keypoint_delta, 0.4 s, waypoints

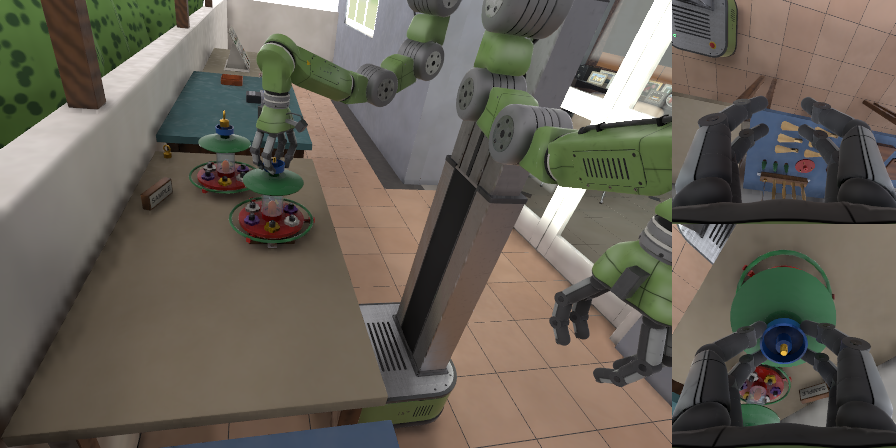R -106 401 868, 0 100 0, -55 0 -84, 36, tips 19 -26 146, 18 26 146, -18 26 146, -18 -27 146. L 361 327 290, 0 100 0, 38 0 -92, 36, tips 18 26 147, 18 -26 147, -18 -26 147, -18 26 147. Base. Camera 611, 7 54 84, 99 -13 0

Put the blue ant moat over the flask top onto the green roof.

R500492500507500509495500490t500494500i500508500m500507500r500493500 L500500500500500500500500500t500500500i500500500m500500500r500500500 B500500500
